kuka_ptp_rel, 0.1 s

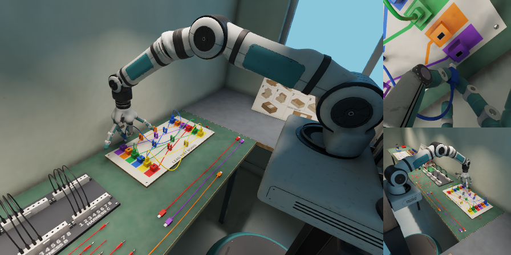R joints -4 68 57 0 53 17, 762 48 842, 2 0 -100, 97 -23 2, 40, tips 0 -5 145, 110 -36 130, 5 20 150, -34 47 147, -112 -36 129. Torso joints 735. Base. Camera 162 532 1367, 41 -74 -54, -85 -52 7

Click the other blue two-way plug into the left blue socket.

PTP_REL {A1 0.35, A2 -2.64, A3 3.23, A4 1.16, A5 -1.49, A6 -8.57}
GRIP(25.0)
